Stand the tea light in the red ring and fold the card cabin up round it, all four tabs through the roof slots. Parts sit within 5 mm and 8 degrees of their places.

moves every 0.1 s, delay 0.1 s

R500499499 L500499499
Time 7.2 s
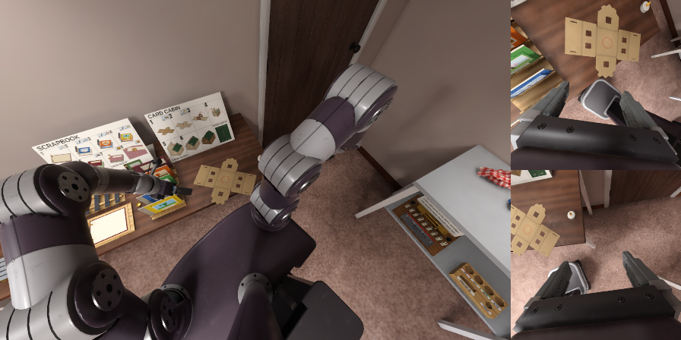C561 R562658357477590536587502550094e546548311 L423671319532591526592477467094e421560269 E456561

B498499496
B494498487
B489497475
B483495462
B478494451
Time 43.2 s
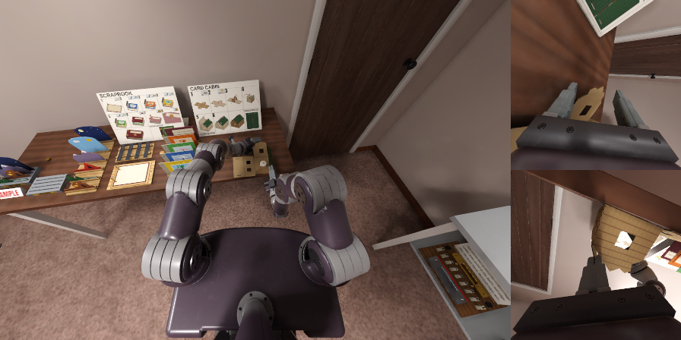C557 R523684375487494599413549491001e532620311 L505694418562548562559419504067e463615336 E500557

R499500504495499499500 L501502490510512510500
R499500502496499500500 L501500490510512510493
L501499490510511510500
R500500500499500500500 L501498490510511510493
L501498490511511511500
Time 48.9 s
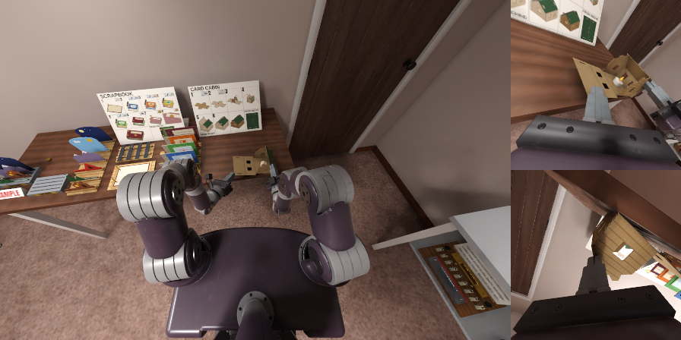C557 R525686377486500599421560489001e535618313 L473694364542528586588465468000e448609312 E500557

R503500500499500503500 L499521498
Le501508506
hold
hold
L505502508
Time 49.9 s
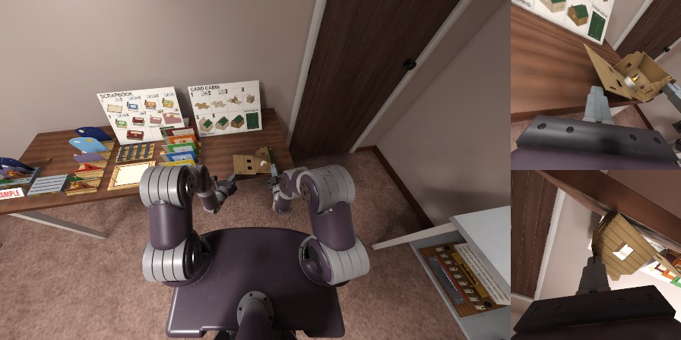C557 R526686377486500599420559489001e535618313 L477701372541528587589464470000e453616316 E500557

R492501498501500489500 L506481502500508503500
R491502497502500487500 L506488502500509503500
R490502498502500487500 L508491503501510505500
R491502498501500488500 L510489503502511508500
R495501498500499492500 L515485504501512509500
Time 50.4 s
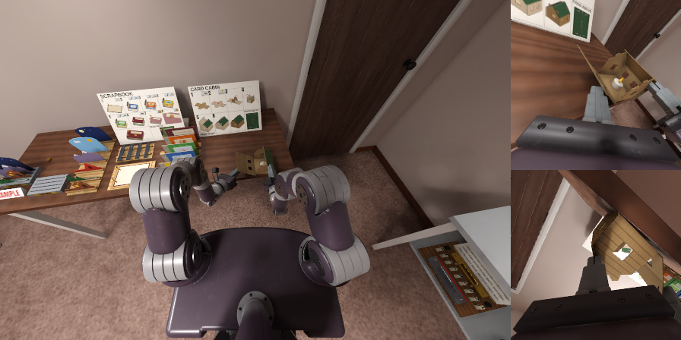C557 R521687377487500599434575491001e531619312 L481694374552532579585473455000e451607317 E500557

L519480505500512509500
L523480505500512509500
R500499499500500500500 L525482505501512509500
L527486506501512509500
L528489506501512509500
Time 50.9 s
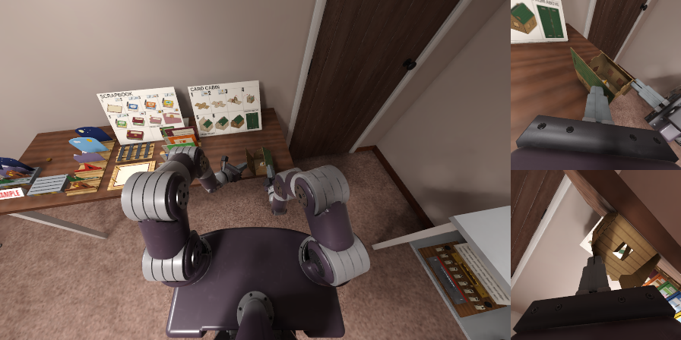C557 R521687376486501599437577491001e531619312 L495685378563542565575489435000e456595317 E500557

L527493506501512509500
L525496506501512508500
L521499505501512508500
L516501503500512508500
L512503503499511506500
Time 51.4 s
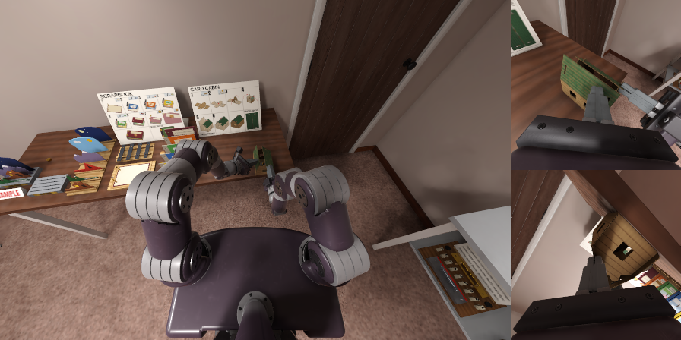C557 R521687376486501599436577491001e531619312 L505684380568551552561499421000e461592320 E500557

L510504503498509505500
L508504503497508504500
L507504503497507503500
L504502502499504502500
hold
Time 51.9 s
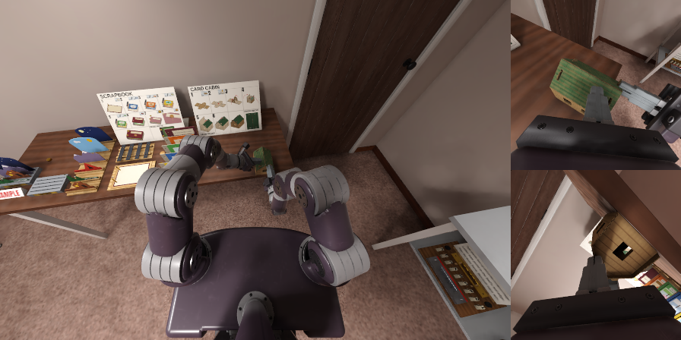C557 R521687376487501599437577491001e531619312 L509686382571558540549500413000e463592324 E500557

hold
L502502499
L504503500
L503503500
L502502499
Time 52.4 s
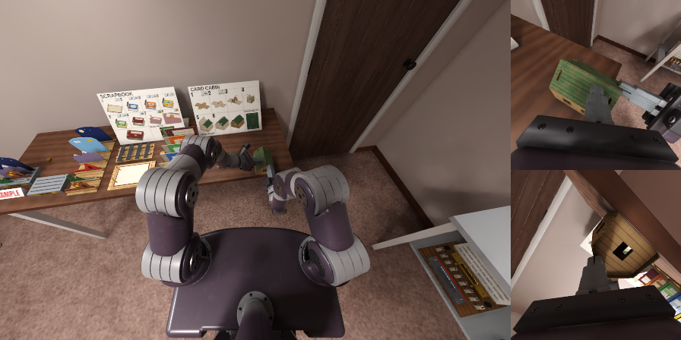C557 R521687377487501599437577491001e531619313 L510686382571558540549500413000e463593324 E500557

L496495496
L490488492
L486482490
L484481490
L484481490
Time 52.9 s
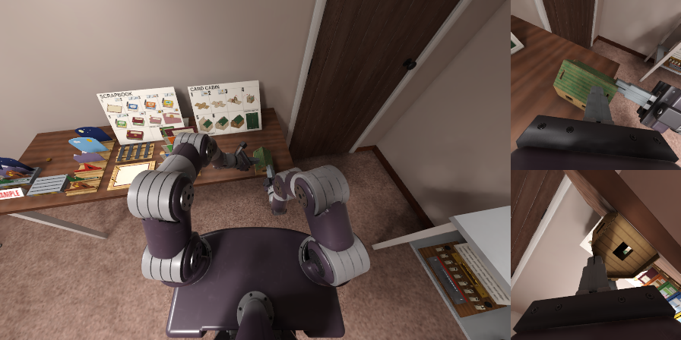C557 R520687376486501599437577491001e531619312 L504680379571557541550500413000e459586321 E500557

L486483490
L491489494
hold
hold
hold
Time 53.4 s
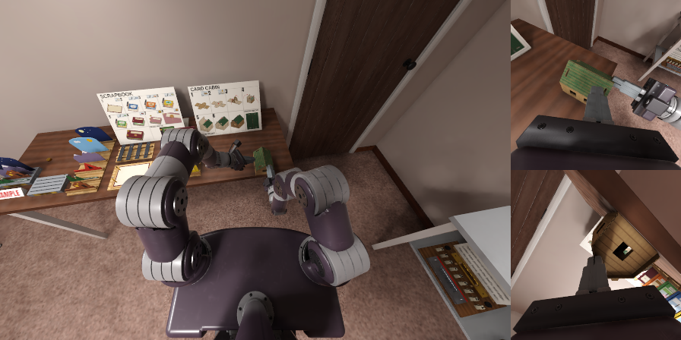C557 R520687376486501599437577491001e531619312 L500676377571557541550500413000e457582319 E500557

R500500499500500500515
hold
R500499499
hold
R501499496 L500498498
R504498483 L497494497
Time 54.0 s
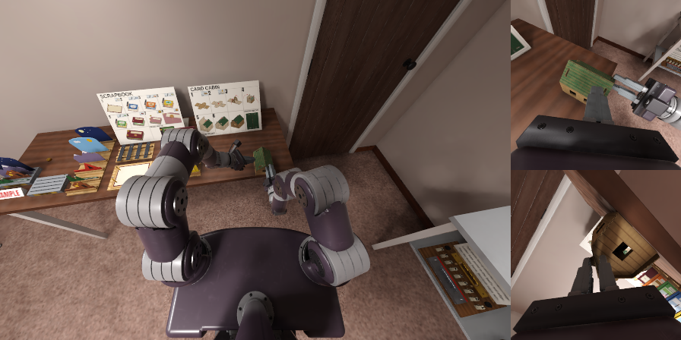C557 R521687376486501599437577490016e531619312 L500676376571557541550500413000e457582319 E500557

R508496471 L494489495500500500540
R517490473 L492486494500500500540
R526483483501500500540 L492486494500500500540
R531480492501500500540 L492487495500500500540
R533479497500500500540 L493488495500500500536
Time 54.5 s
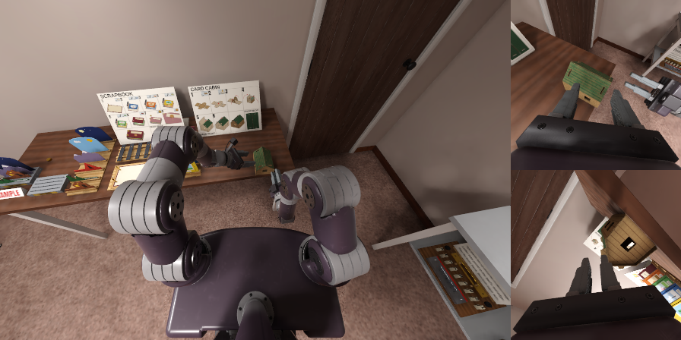C557 R531681366486501599437577490051e538613311 L496669374571557541550500413081e454576316 E500557

R533477498500500500540 L493487495
R531478498501500500534 L493488494
R519486498e521491511 L495492496e498495496
Le499499499
hold
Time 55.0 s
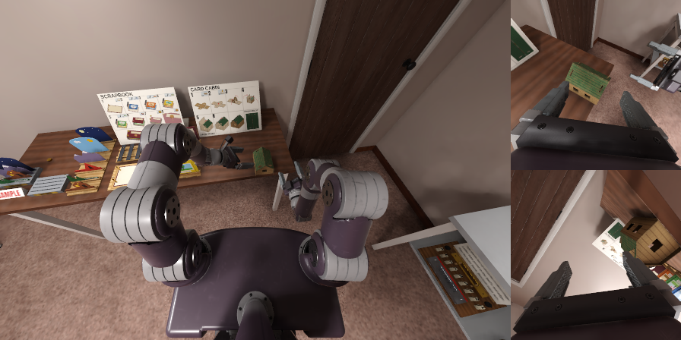C557 R543674365485501599437577490094e551605314 L493666373571557541550500413094e452572313 E500557

R500500500
hold
L500498498
hold
hold
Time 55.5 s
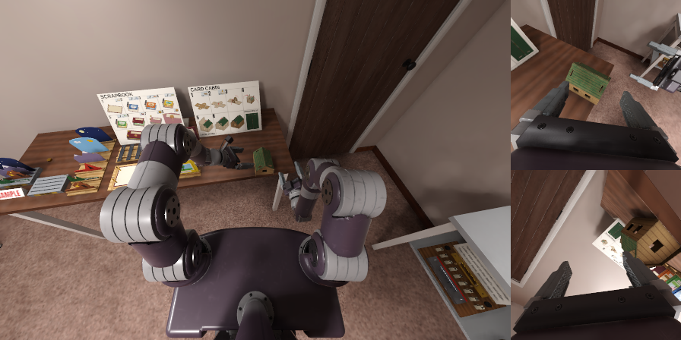C557 R543674365486501599437577490094e551606314 L493665373571557541550500413094e452572313 E500557

hold
hold
hold
hold
hold
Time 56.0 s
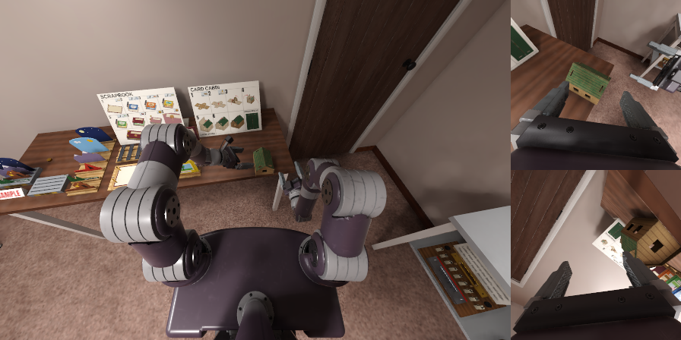C557 R543674365486501599437577490094e551606314 L493665373571557541550500413094e452572313 E500557

hold
hold
hold
hold
hold
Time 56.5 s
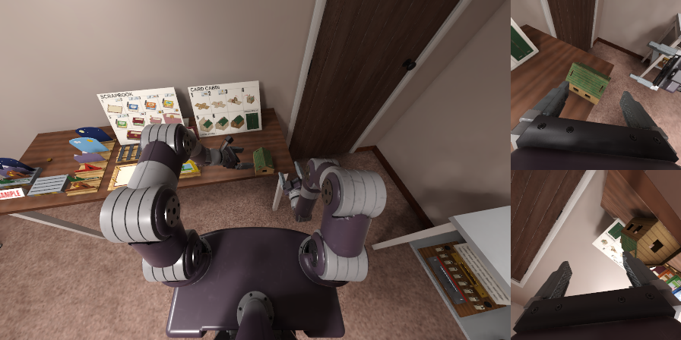C557 R543674365486501599437577490094e551606314 L493665373571557541550500413094e452572313 E500557

done
